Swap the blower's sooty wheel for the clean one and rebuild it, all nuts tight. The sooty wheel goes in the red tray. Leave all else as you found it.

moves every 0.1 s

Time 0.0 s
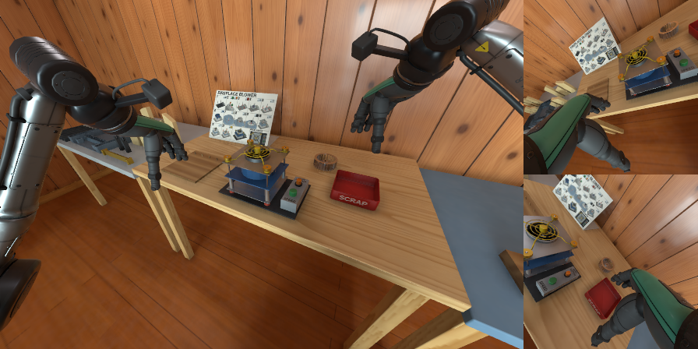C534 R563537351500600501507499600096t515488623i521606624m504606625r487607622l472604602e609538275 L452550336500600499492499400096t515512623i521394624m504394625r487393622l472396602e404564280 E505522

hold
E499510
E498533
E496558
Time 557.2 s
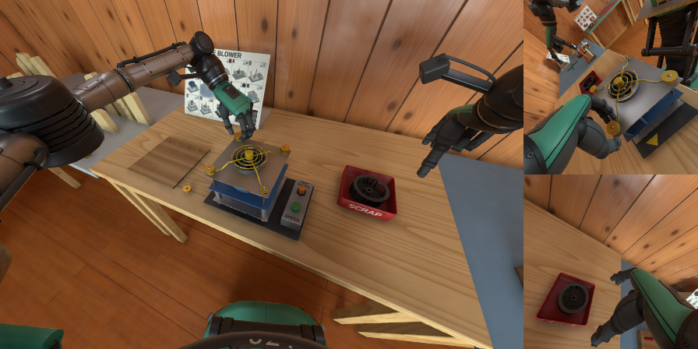C549 R591562323500600500561500579096t515488623i523606624m506606626r490540566l478539560e632527240 L485579363499600500411499545032t514478624i523431625m506430625r490459561l478460555e427531305 E504541

L499498500501445499500r500500502l501501503e442494475
L500498500501445498500r500500502
L500499500501448498500r500500502l501501503e465483477
L501498499501453498500r500500502
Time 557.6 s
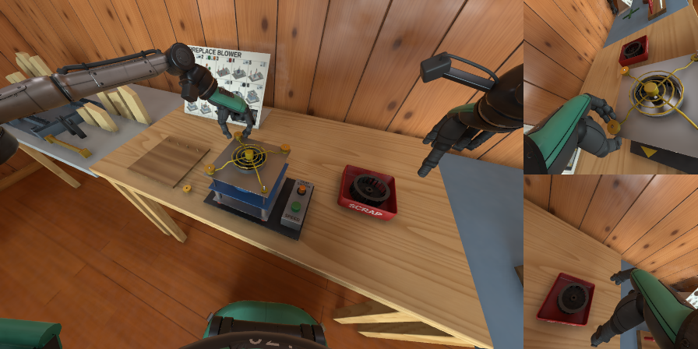C549 R591562323500600500561500579096t515488623i523606624m506606626r490540566l478539560e632527240 L485579363499600500406498467033t515477625i523429625m506430625r490459564l479461558e407527295 E504541

L501498499501457498500r500500502
L501500499501459498500l500500501
L501499500500460499500
L500499500500459500500
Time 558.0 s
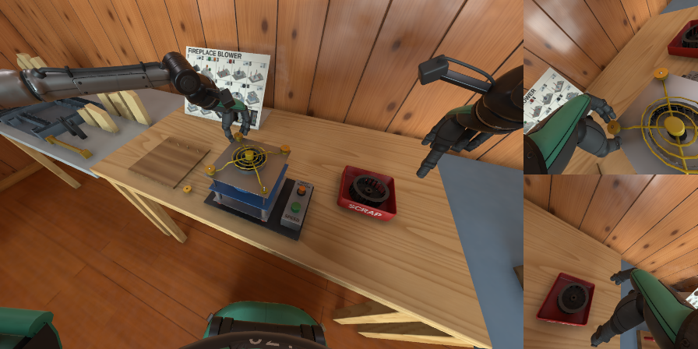C549 R591562323500600500561500579096t515488623i523606624m506606626r490540566l478539560e632527240 L485579363500600499443500418033t515477625i523429625m506430625r490460566l479461559e404520292 E504541

L501500500500455500500
L501500500500450500500
L501499500500447500500e533489518
L500499501500445500500
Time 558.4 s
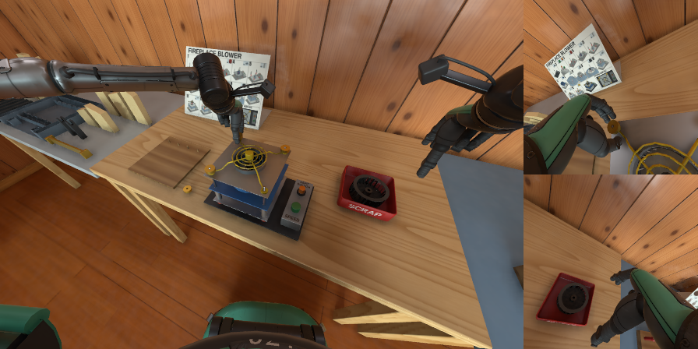C549 R591562323500600500562500579096t515488623i523606624m506606626r490540566l478539560e632527240 L485579363501600499501499400033t515477625i523429625m506430625r490459566l479461559e413516297 E504541

L500499501500444501500
L501500500500444501500e551499519
L501500499499444500500
L500500499499445500500e549506512
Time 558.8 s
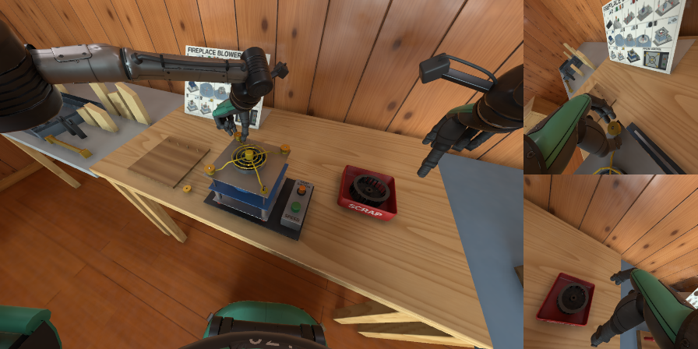C549 R591562323500600500562500579096t515488623i523606624m506606626r490540566l478539560e632527240 L485579363501600501575500433033t515477625i523429625m506430625r490459566l479461559e433515304 E504541

L500501499498445500500e552502508
L500500499499444500500
L501499499499446500500e546514503
L500501498498449500500e547510499
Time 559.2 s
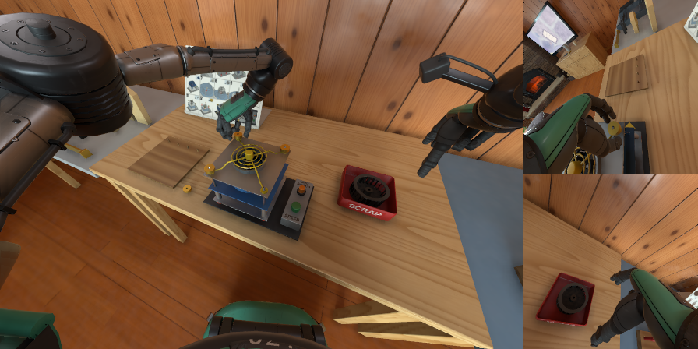C549 R591562323500600500562500579096t515488623i523606624m506606626r490540566l478539560e632527240 L485579363501600500599499510033t515477625i523429625m506430625r490459566l479461559e453519307 E504541

L500499499500461500500e539503497
L500497501501481500500
hold
hold
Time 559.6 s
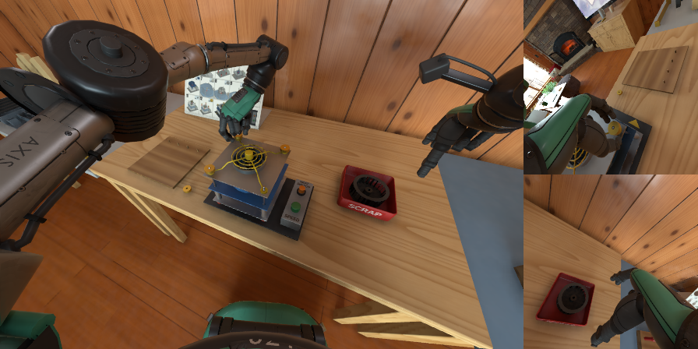C549 R591562323500600500561500579096t515488623i523606624m506606626r490540566l478539560e632527240 L485579363500600500585500553033t515477625i523429625m506430625r490459566l479461559e463520306 E504541

L500500500
Lt500494500i500504501m500505500
hold
L500500500500501500500t500494500i500505500m500505500
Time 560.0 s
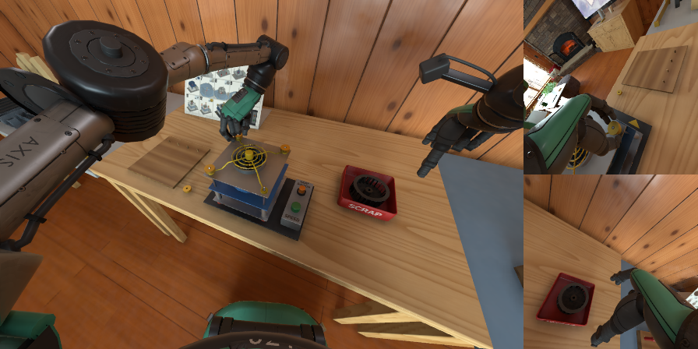C549 R591562323500600500561500579096t515488623i523606624m506606626r490540566l478539560e632527240 L485579363500600500585500553026t515473625i523432626m506433626r490459566l479461559e463520306 E504541

Lt500495500i500507500m500505500
L499500499500501500500t500500499i500507500m500505500
L499500499500502500500i500504500m500506500
L500500500500506500500i500500499m500506499
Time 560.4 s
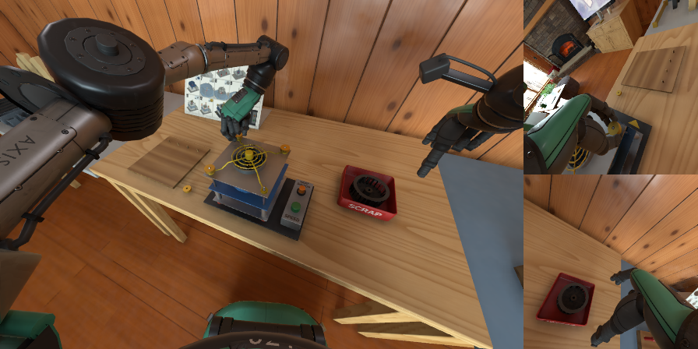C549 R591562323500600500561500579096t515488623i523606624m506606626r490540566l478539560e632527240 L485579363500600500586500551021t515474625i524437626m506438626r490459566l479461559e462520306 E504541

L501500500500512500500t501494499i500504499m500501499
L501499500500525500500t501487498i499508498m500503498r500500498l500499498
L500499501500541500500t502482496i498512497m500506497r500500497l501500497
L500499501500552501500t501484496m500507497l501499497
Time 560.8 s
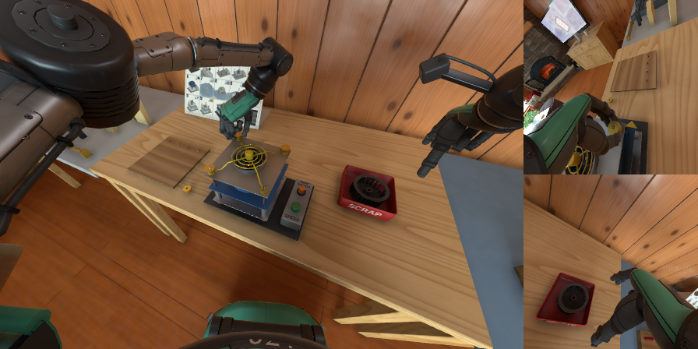C549 R591562323500600500561500579096t515488623i523606624m506606626r490540566l478539560e632527240 L485579363500600500599500516018t514471624i524437626m506439626r490459564l479461558e455514306 E504541

L500499500501555501500t502483495i498513496m500508496r500500497l501499497
L501499500501555500500r500500497e458477490
L501499500500555500500l500500498
L501499500500555501500t503483495i498512496r500500497l500500498
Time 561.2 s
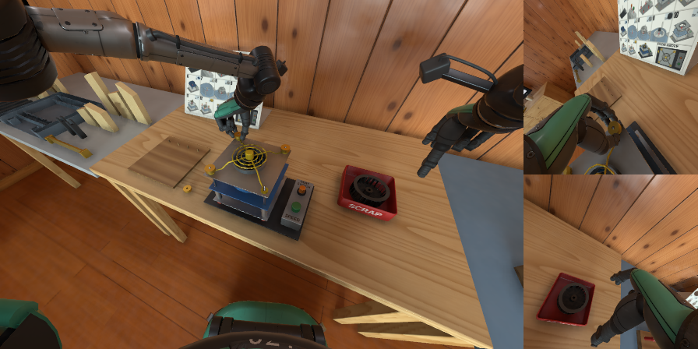C549 R591562323500600500561500579096t515488623i523606624m506606626r490540566l478539560e632527240 L485579363500600500578500438017t514471624i524438626m506439625r490459561l479460555e437505302 E504541

L501499500500555501500e454494485
L501499499500555500500r500499497l500499498
L501499499500555500500e455505482
L501499499500552500500
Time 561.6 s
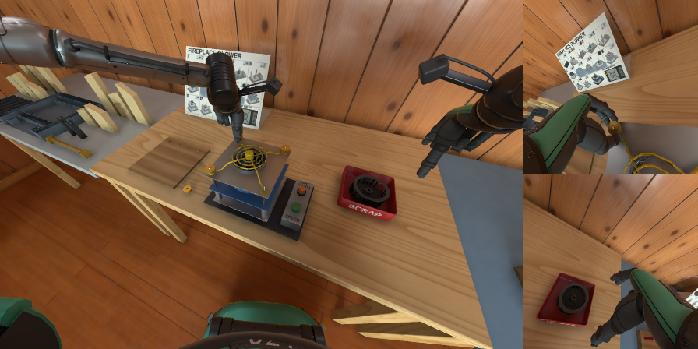C549 R591562323500600500561500579096t515488623i523606624m506606626r490540566l478539560e632527240 L485579363499600500507500400017t514471624i524437626m507439625r490459558l479459552e418504295 E504541

L501499499500548500500t504483495r499499499l500499499
L501499499500544500500e478513491
L501499499500541499500
L501499499500539499500r500499499e488524500
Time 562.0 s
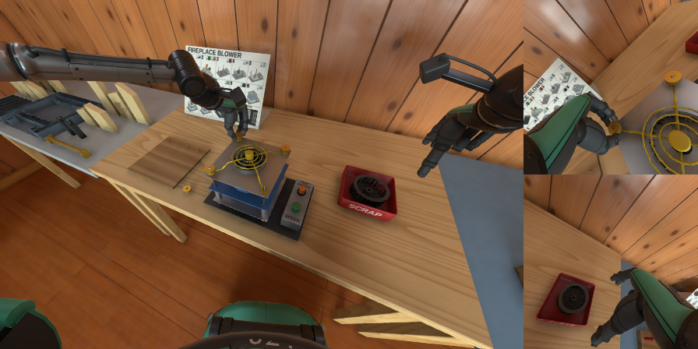C549 R591562323500600500561500579096t515488623i523606624m506606626r490540566l478539560e632527240 L485579363499600500449499414018t514471624i524437626m506439625r490458557l478458551e407510291 E504541

L501499499500539500500e491538504
L500500498500541500500e499542509
L500500498500544500500
L500500498500549501500
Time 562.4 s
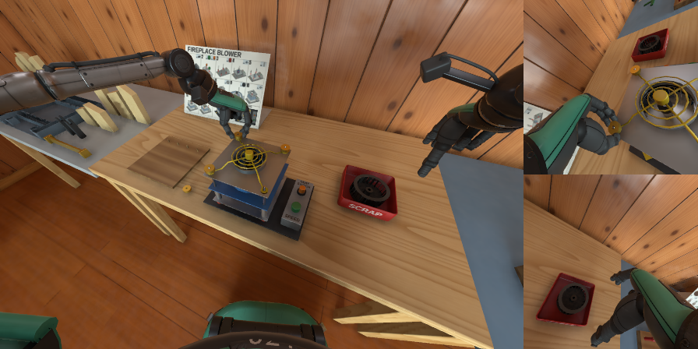C549 R591562323500600500561500579096t515488623i523606624m506606626r490540566l478539560e632527239 L485579363500600500406500466018t515471624i524437626m506439625r490457556l478458551e407525294 E504541

L500500498500553501500
L500501498499555501500
L500501498500556501500e559503524
L500501498500551501500
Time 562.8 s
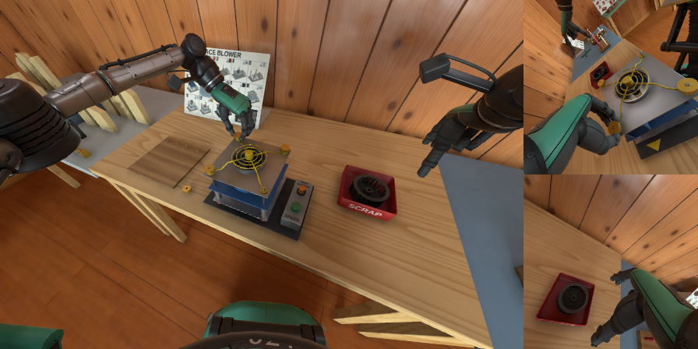C549 R591562323500600500562500579096t515488623i523606624m506606626r490540566l478539560e632527240 L485579363500600500406500534017t514471624i524438626m506439625r490457556l478458551e426531304 E504541

L499501498500544501500
L499501498500539502500
L499500498500525502500
L499500499500510502500m499506498
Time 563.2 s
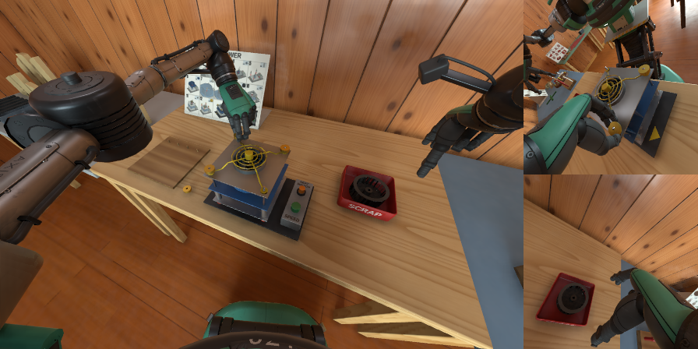C549 R591562323500600500562500579096t515488623i523606624m506606626r490540566l478539560e632527240 L485579363502600500446501584018t515472625i524439626m506441624r490457556l478458551e450530308 E504541

hold
hold
Lt503485496i499508498m500503499
L499500500501499502500t501494499i500503499m500501500
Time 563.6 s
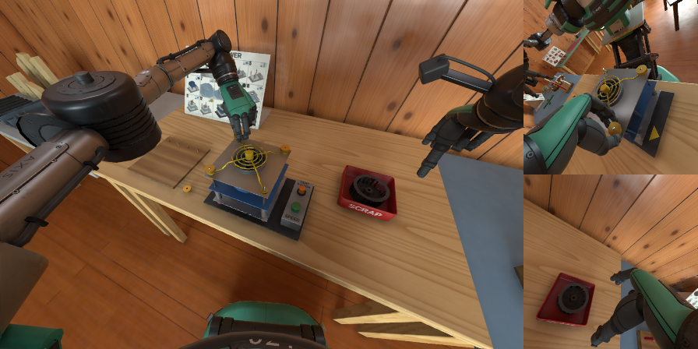C549 R591562323500600500561500579096t515488623i523606624m506606626r490540566l478539560e632527240 L486579363501600499448501585018t515473625i524439626m506441624r490457556l478458551e453530308 E504541

L498500500501498501500t500501500i500499500m500499500
L498500500501496501500t500501500m500499500
L498501500500490501500t500501500i500498500m500498500
L498500501500482501500t501502500i500498500m500497500
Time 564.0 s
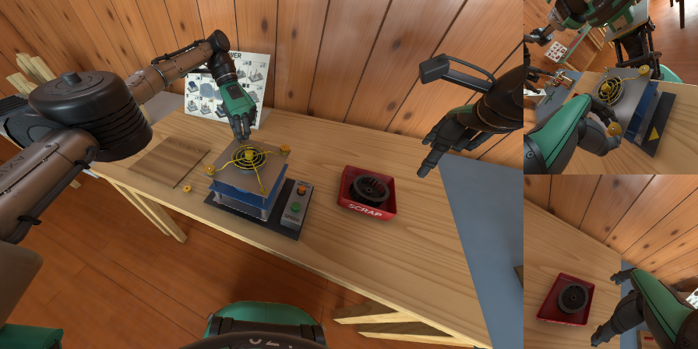C549 R591562323500600500561500579096t515488623i523606624m506606626r490540566l478539560e632527240 L485579363500600500442500581022t514475625i524437626m506439625r490457556l478458551e448531308 E504541

L499500501500468500500t501504500i500494500m500493500r500500501l500500501e447499494
L499499501501454499500t501505500i500492500m501490500r500501502
L498499500501447499500t500502500m501493501r500502506l501502505
L498499500500444499500t500499500i500495500r500501504l500501503e438495476
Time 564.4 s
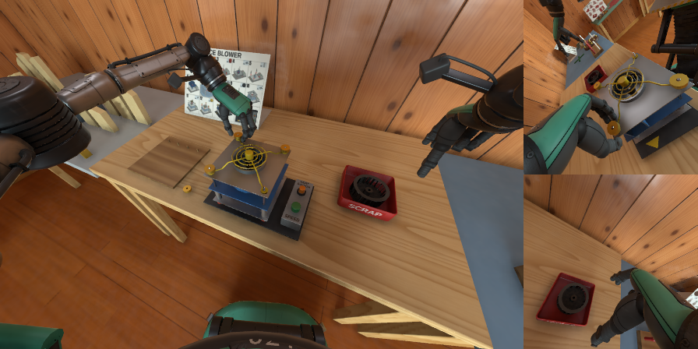C549 R591562323500600500561500579096t515488623i523606624m506606626r490540566l478539560e632527240 L485579363499600500406499534034t515479625i524430626m506430625r490459559l478459553e423531303 E504541

L500498500500444498500i500499499l501503504
L501498499501446498500r500500502l501502503e460484476
L501498499501451498500i500501500e473477480
L500498499501456498500r500500502
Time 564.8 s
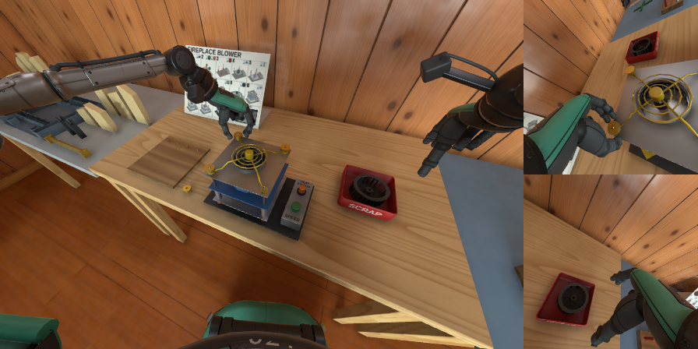C549 R591561323500600500561500579096t515488623i523606624m506606626r490540566l478539560e632527240 L485579363499600499409499458033t515477625i524429625m507429626r490459563l479462558e407524294 E504541

L500499500501458499500r500500502l500500501e493475490
L500499500501459499500r500500502
L501499499501460499500r500500502l500499501e510474500
L501500499500457499500
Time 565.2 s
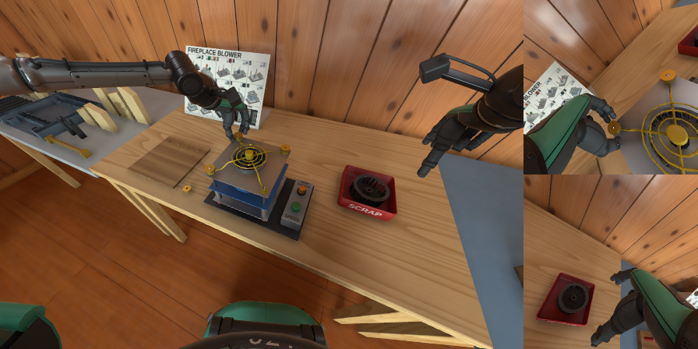C549 R591562323500600500561500579096t515488623i523606624m506606626r490540566l478539560e632527240 L485579363500600500451500413033t515477625i524429625m507429626r490459565l479462559e406514291 E504541

L501499500500452500500r500501501l500499501e525480510
L500500500500448500500
L501499501500446500500e539489517
L501500501500445500500
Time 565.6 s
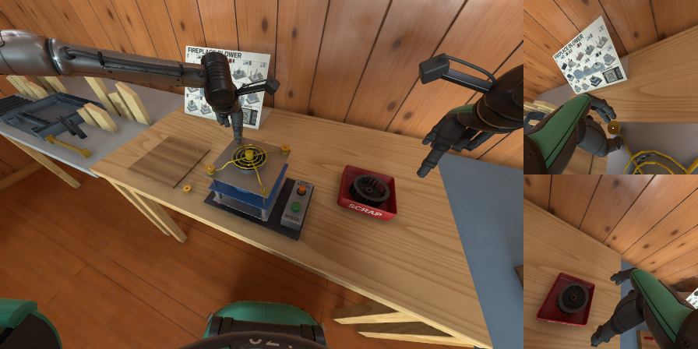C549 R591562323500600500562500579096t515488623i523606624m506606626r490540566l478539560e632527240 L485579363501600500524499403033t515477625i524429625m507429626r490460566l479461560e419507297 E504541

L501500500500444501500e551498518
L500500499499444501500
L500499499499445500500
L501500499499445500500e547515511
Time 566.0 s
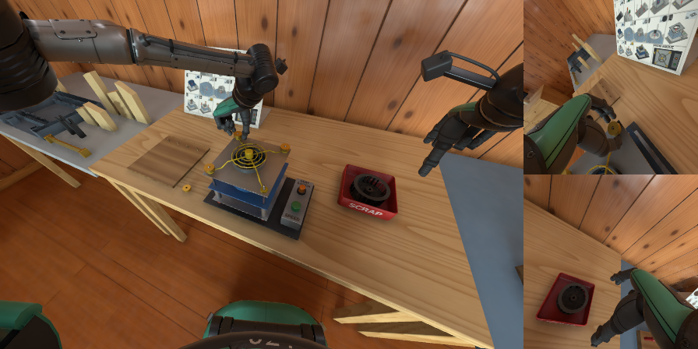C549 R591561323500600500561500579096t515488623i523606624m506606626r490540566l478539560e632526240 L485578363501600501582500443033t515477625i524429625m507429626r490460566l479461560e438509304 E504541

L501501499499444500500
L500500499499445500500
L500501498499448500500e540524503
L500501499499454500500e540515497
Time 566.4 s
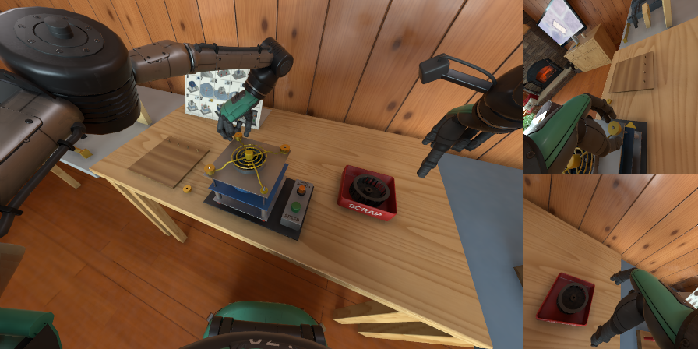C549 R591562323500600500562500579096t515488623i523606624m506606626r490540566l478539560e632527240 L485579363500600500595500531033t515477625i524429625m507429626r490460566l479461560e457519307 E504541

L500500500500473499500
hold
L499499499500499500500
L499499500
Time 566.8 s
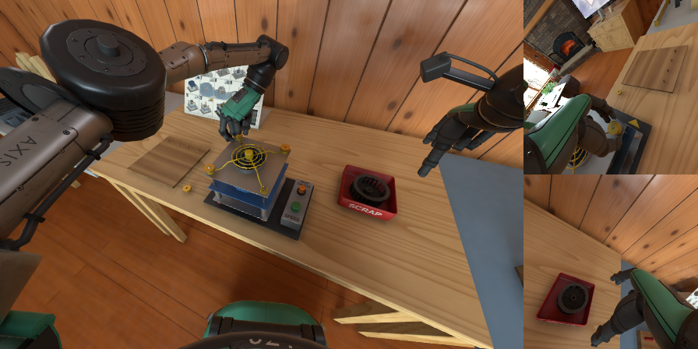C549 R591561323500600500561500579096t515488623i523606624m506606626r490540566l478539560e632527240 L485579363500600500585500553033t515477625i524429625m507429626r490460566l479461560e463520306 E504541

hold
hold
Lt500495500i500504500m500504500
L500500500500501500500t500493500i500505500m500506500
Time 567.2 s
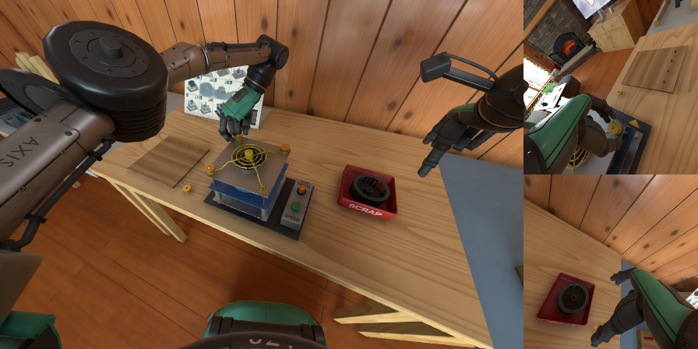C549 R591562323500600500561500579096t515488623i523606624m506606626r490540566l478539560e632527240 L485579363500600500585500553031t515477625i524430626m507430626r490460566l479461560e463520306 E504541

Li500506500m500506500
Lt500494500i500506500m500506500
L500499499500501500500t500499500i500506500m500506500
L499499499500503500500t500500499i500501499m500503499
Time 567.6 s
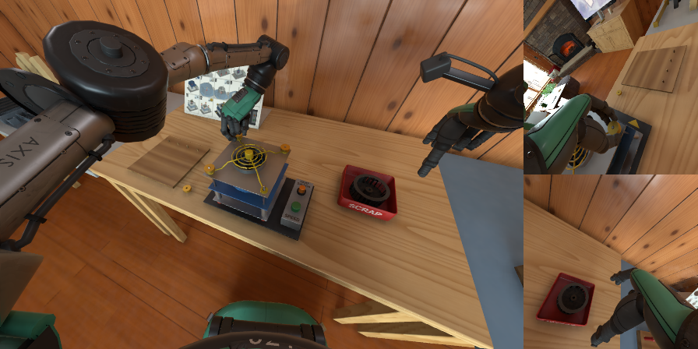C549 R591562323500600500561500579096t515488623i523606624m506606626r490540566l478539560e632527240 L485579363500600500586500552021t515472625i524436626m507437626r490460566l479461560e463520306 E504541

L500500500500509500500t500491497i499504498m500503498r500500499l500500499
L501500500500518500500t501483495i499506498m499504497r500500497l501500497
L500499500500534500500t501479494i498509498m499507497
L500499500501547500500r500500497l501499497e467470496
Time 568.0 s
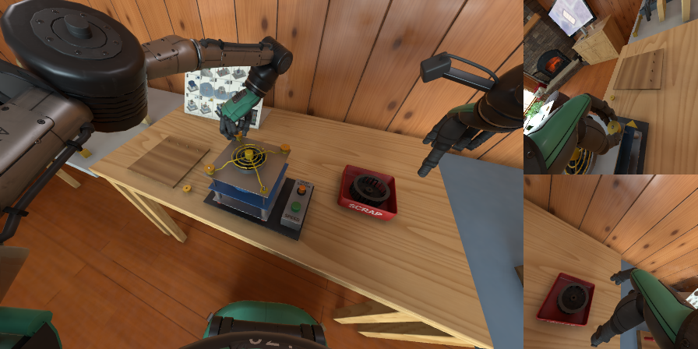C549 R591562323500600500561500579096t515488623i523606624m506606626r490540566l478539560e632527240 L485579363500600500597500525018t515470624i524436626m506438625r490460564l479461557e457515306 E504541

L500498500501554500500t501482495i498510497m500508497r500500497l501500498
L500498500500555501500t501483495l500500498
L500499500500555501500r500500497l500500498e459479489
L500499500500555501500
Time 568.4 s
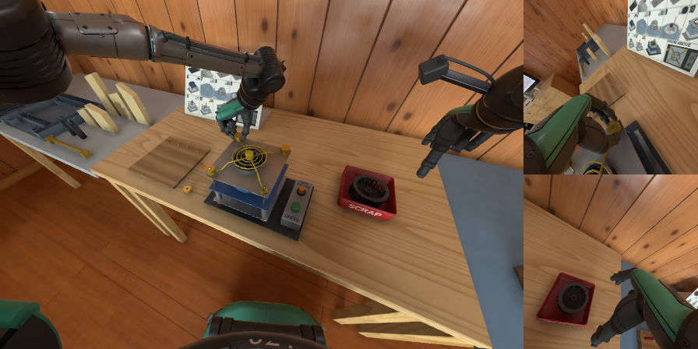C549 R591562323500600500561500579096t515488623i523606624m506606626r490540566l478539560e632527240 L485580364500600500584500446018t515470624i524436626m506438625r490460561l479460555e440505303 E504541

L500498500500555500500r500499497l500499498e454489485
L500498500500555500500
L501499500501555500500e454502483
L501499500501554500500r500499498l500499498
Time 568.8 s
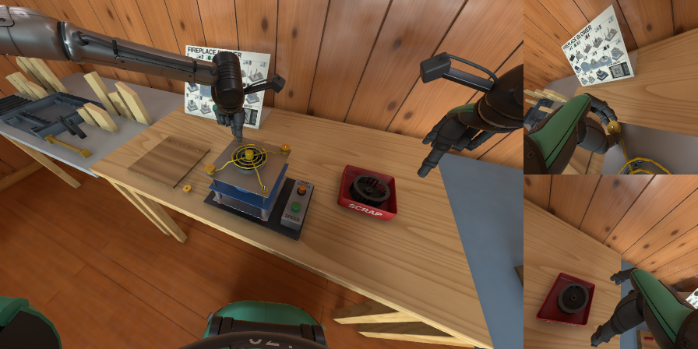C549 R591562323500600500561500579096t515488623i523606624m506606626r490540566l478539560e632527240 L485579363500600500517500402018t514470624i524436626m506438625r490459558l479459553e421502296 E504541

L501498499500549500500
L501499499500544500500
L501499500501542500500r499498499e481514493
L501498500501540500500
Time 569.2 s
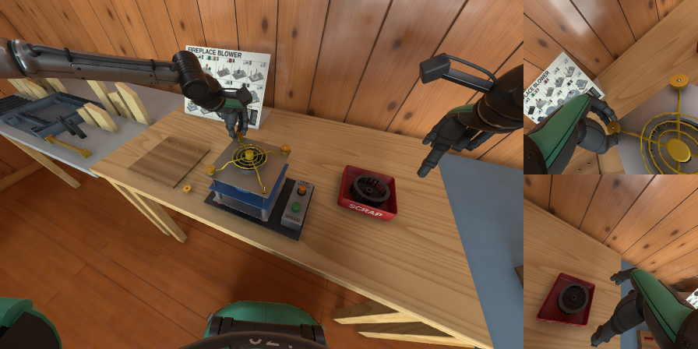C549 R591562323500600500561500579096t515488623i523606624m506606626r490540566l478539560e632527240 L485579363499600500451499413018t514470624i524436626m506438625r490458556l478459551e409508291 E504541

Re500499500 L501498500500538500500e489530502
L501499500500539500500e493544507
L501499500500542500500e501548510
L501499499500545500500
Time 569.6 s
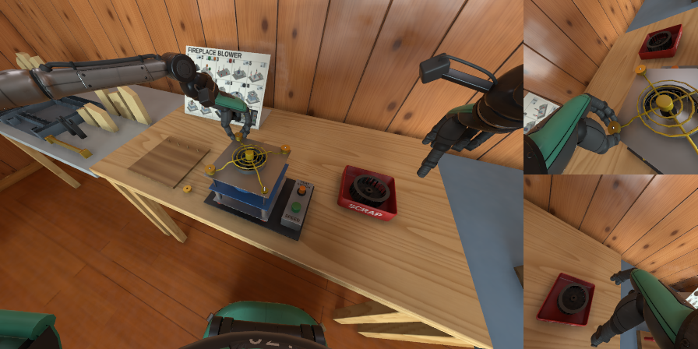C549 R591562323500600500561500579096t515488623i523606624m506606626r490540566l478539560e632527240 L486579363500600500411500455018t514470625i524437625m506438625r490457556l478459551e406524294 E504541

L501500499500549501500
L501500499500554501500
L501500499500556501500
L501501498500555501500
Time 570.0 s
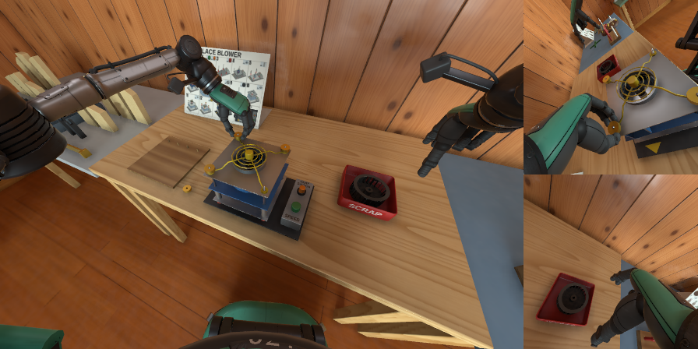C549 R591561323500600500562500579096t515488623i523606624m506606626r490540566l478539560e632526240 L485579363500600501405500530018t515470625i524436625m506438625r490457556l478459551e422532303 E504541

L501501498500549501500e564495519
L501501498500544502500
L501500498500536503500
L501500498499520502500m500506498
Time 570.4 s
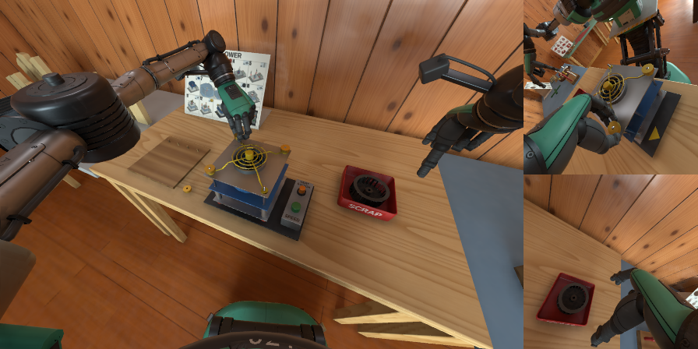C549 R591562323500600500561500579096t515488623i523606624m506606626r490540566l478539560e632527240 L485579363502600501438500578018t515471625i524437625m506439625r490457556l478459551e448531308 E504541

L501500498499507502500
L500500498500502502500
hold
hold
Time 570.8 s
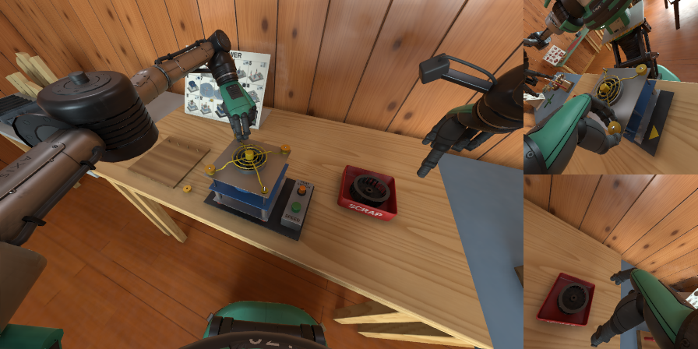C549 R591562323500600500561500579096t515488623i523606624m506606626r490540566l478539560e632527240 L486579363501600500447501585018t515471625i524437625m506439625r490457556l478459551e452530308 E504541

Lt500487497i499506499m500503499
Lt500497500i500501500m500501500
L500500498500499501500t500501500i500499500m500499500
L500501499500497501500t500501500i500498500m500498500
L500501500500491501500t500501499i500497500m500497500
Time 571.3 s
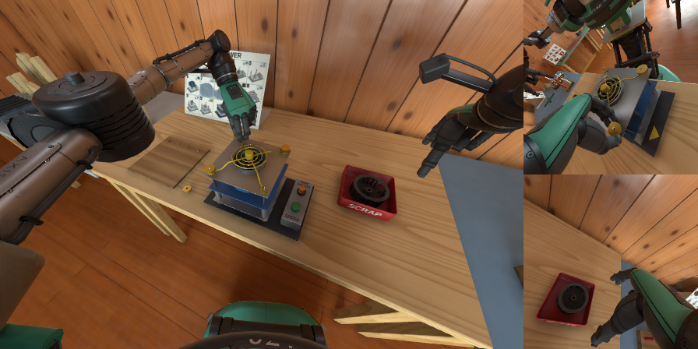C549 R591562323500600500561500579096t515488623i523606624m506606626r490540566l478539560e632527240 L486579363501600500446500584022t515474625i524436625m506438625r490457556l478459551e450531308 E504541

L500500500500482501500t500501499i500497500m500497500
L499500500500467500500t500505499i500492500m500492500r500501502l500501501e445500494
L498500500500454500500i500491500r501503503l501503503
L498499499500447499500t500502500i500492500r500502506l501502505
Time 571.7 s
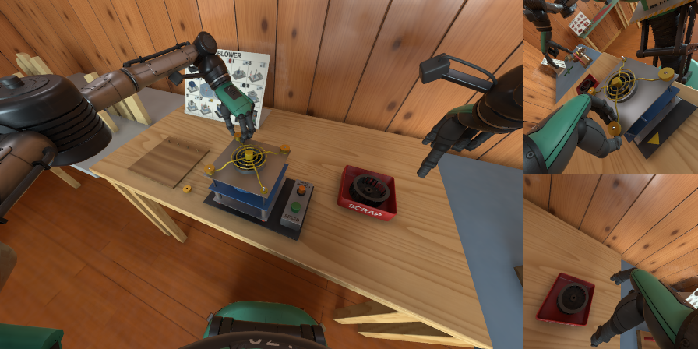C549 R591562323500600500561500579096t515488623i523606624m506606626r490540566l478539560e632527240 L486580363499600500414499552033t515478624i524429625m506431625r490459557l478460552e430531306 E504541

L499498500500445498500i500499500r500501504e439496476
L499499500500446498500t500499500i500502500r500500503l500500502
L499499499500447498500t500499500i500503500r500500502l500499503
L500499499501451498500r500500502e472481480
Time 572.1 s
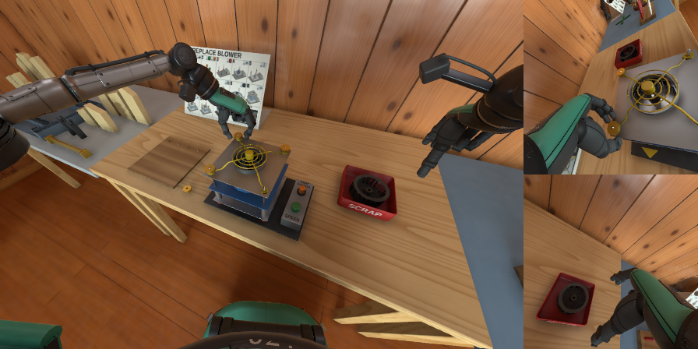C549 R591562323500600500561500579096t515488623i523606624m506606626r490540566l478539560e632527240 L485579363499600499403499474034t515478624i524428625m506429625r490460562l478461556e409528296 E504541

Re500502501 L500499500501456499500r500500502
L500499500500458499500r500500502l500500501
L500501500500459499500r500500502
L501498500501459499500r500500502l500501501
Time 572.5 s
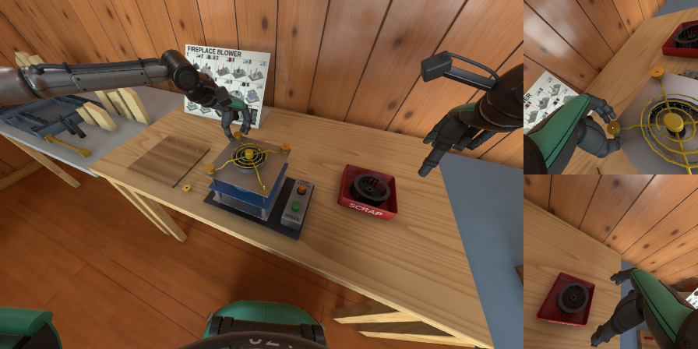C549 R591561323500600500561500579096t515488623i523606624m506606626r490540566l478539560e632527240 L485579363500600500438500421033t515478624i524429625m506429625r490460565l478460559e404519291 E504541

L501499499500457500500
L500500500499452500500
L500500501500448500500
L500500501500446501500l501500500
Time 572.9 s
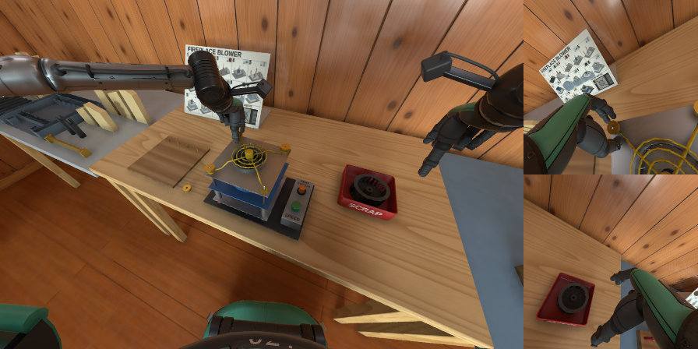C549 R591561323500600500561500579096t515488623i523606624m506606626r490540566l478539560e632527240 L485579363501600500503500400033t515478624i524429625m506429625r490460566l478461559e412515296 E504541

L500500501500444501500e546494521
L500500500499444500500
L500500499499444500500
L500500499499444501500e550508514
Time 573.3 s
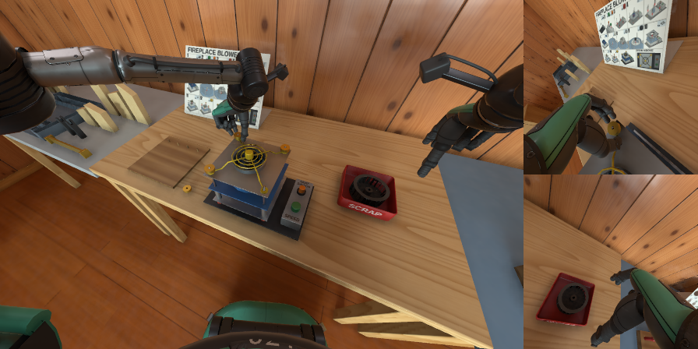C549 R591562323500600500562500579096t515488623i523606624m506606626r490540566l478539560e632527240 L485579363502600500576499435033t515477624i524429625m506429625r490460566l479461559e430516304 E504541

L500500499499444501500e553500509
L500500499498444500500e551502505
L501499499499445500500
L500501498499448500500e546514502
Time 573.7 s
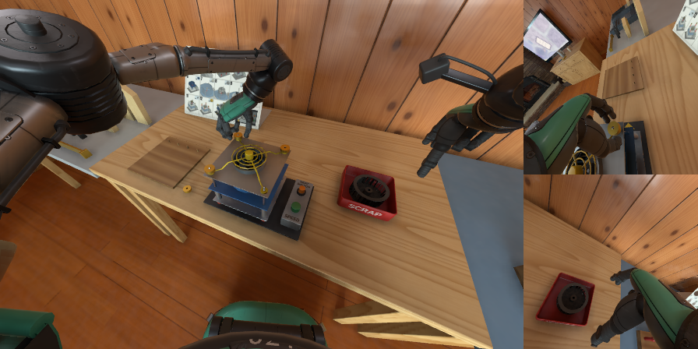C549 R591562323500600500562500579096t515488623i523606624m506606626r490540566l478539560e632527240 L485579364501600500600499502033t515477624i524429625m506429625r490460566l479461559e451519307 E504541

L499501499499455500500e543505496
L500498500500473500500
hold
hold
